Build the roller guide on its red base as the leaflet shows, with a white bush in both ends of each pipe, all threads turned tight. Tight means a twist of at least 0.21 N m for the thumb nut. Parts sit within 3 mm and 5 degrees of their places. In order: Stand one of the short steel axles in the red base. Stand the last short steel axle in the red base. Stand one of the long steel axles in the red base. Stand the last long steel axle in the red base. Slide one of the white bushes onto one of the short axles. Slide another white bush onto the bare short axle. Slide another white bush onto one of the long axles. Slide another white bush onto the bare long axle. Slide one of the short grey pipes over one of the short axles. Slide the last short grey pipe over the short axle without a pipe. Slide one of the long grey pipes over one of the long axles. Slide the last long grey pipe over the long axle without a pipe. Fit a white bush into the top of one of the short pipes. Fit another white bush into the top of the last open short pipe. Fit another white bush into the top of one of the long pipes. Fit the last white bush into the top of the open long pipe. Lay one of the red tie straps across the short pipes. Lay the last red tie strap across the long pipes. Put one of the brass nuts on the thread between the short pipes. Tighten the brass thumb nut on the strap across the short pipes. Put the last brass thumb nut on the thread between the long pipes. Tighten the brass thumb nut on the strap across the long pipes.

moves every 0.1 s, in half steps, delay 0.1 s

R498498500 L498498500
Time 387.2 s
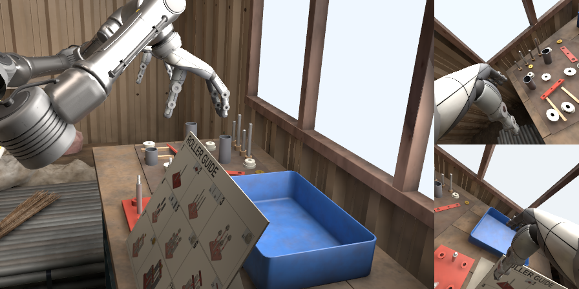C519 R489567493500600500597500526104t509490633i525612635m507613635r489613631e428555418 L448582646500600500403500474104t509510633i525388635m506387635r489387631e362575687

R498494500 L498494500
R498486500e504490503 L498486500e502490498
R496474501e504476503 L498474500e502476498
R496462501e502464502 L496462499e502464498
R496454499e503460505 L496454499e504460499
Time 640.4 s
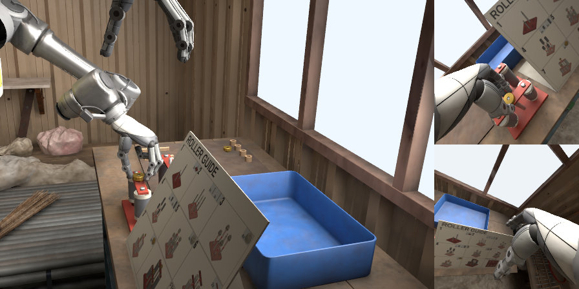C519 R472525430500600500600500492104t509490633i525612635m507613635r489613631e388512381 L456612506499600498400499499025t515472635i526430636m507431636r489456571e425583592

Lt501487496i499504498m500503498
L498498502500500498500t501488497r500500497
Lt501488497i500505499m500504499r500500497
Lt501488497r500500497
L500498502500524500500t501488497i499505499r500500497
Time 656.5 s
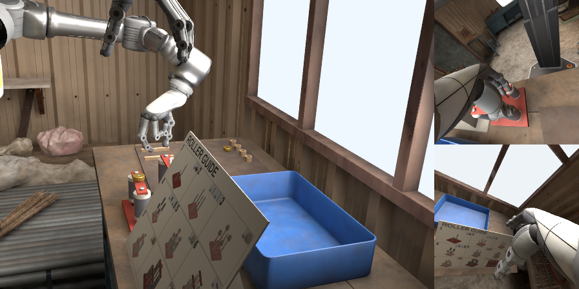C519 R472525430500600500600500492104t509490633i525612635m507613635r489613631e388513381 L464601534500600501572499569034t514474634i526424635m507424635r489457572e437539617

L525512578500464500500
L525512578500464500500
L526512576500464500500
L528512576500462500500
L528512574500462500500e468496547
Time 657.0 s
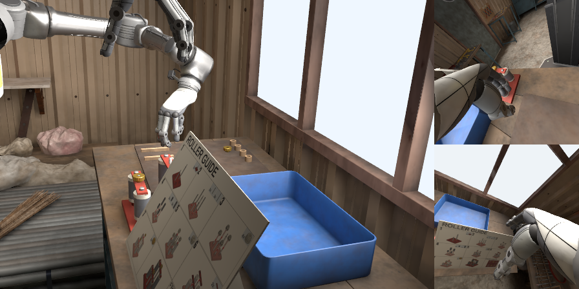C519 R472525430500600500600500492104t509490633i525612635m507613635r489613631e388513381 L472605554499600500544500590034t514474634i526424635m507424635r489457572e428538636

L528512574500464498500e471492541
L530510574500464498500
L532510572500462500500
L532512572500462500500
L534512573500464498500
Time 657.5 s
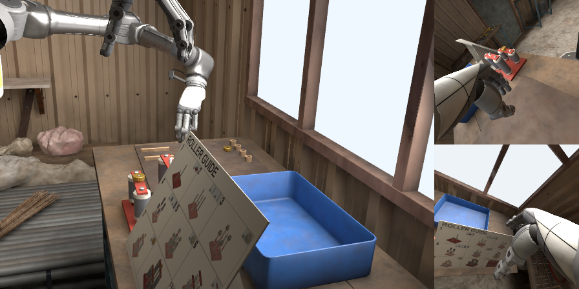C519 R472525430500600500600500492104t509490633i525612635m507613635r489613631e388513381 L481608574499600500510500600034t514474634i526424635m507424635r489457572e419537648

L534512573500464498500
L534510569502464498500
L534512569502462500500e487494513
L536512569500462500500
L538510569500464498500
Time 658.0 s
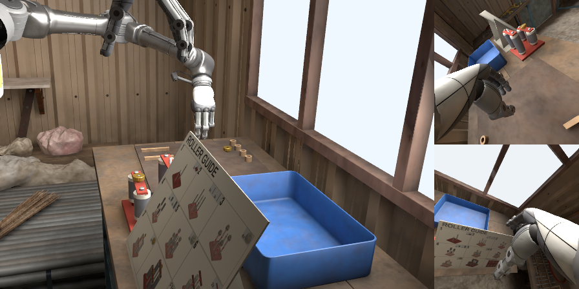C519 R472525430500600500600500492104t509490633i525612635m507613635r489613631e388513381 L491612593499600500475500597034t514474634i526424635m507424635r489457572e412537654

L540510569500464498500
L540512569502462498500
L540514569502462498500
L540514567500464498500e504504496
L542518565500464498500
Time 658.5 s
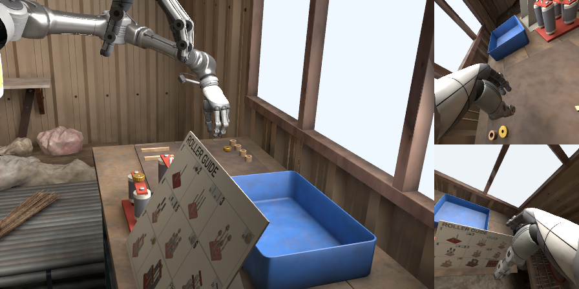C519 R472525430500600500600500492104t509490633i525612635m507613635r489613631e388513381 L502616612499600500443500582034t514474634i526424635m507424635r489457572e410538657

L544524565502462498500
L541534561502464498500
L537544555502468498500
L525544538502478500500
L511538517502490500500
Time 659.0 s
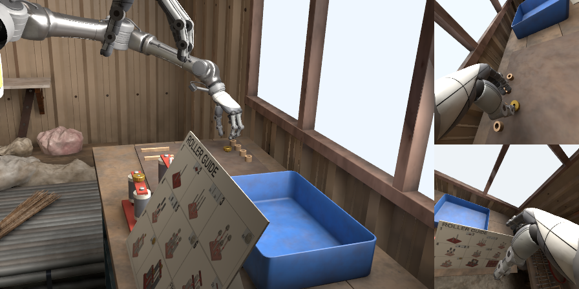C519 R472525431500600500600500492104t509490633i525612635m507613635r489613631e388513381 L513625629500600499420500560034t514474634i526424635m507424635r489457572e412542654

L502522504
hold
L498496498500500498500
hold
L498500498
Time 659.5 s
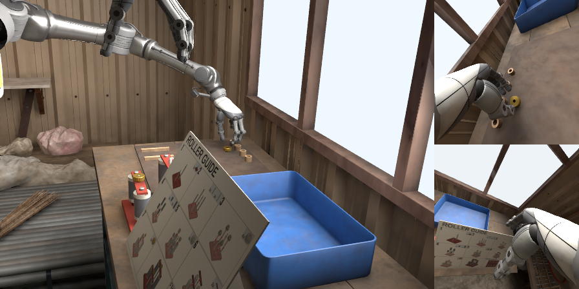C519 R472525430500600500600500492104t509490633i525612635m507613635r489613631e388513381 L515629630500600500418500558034t514474634i526424635m507424635r489457572e414546651

L498510498
L496522498t500498500i500501500m500501500
L496530498t501495500i500505500m500505500
L498532498e512520479
L498520498t501495500i500505500m500505500
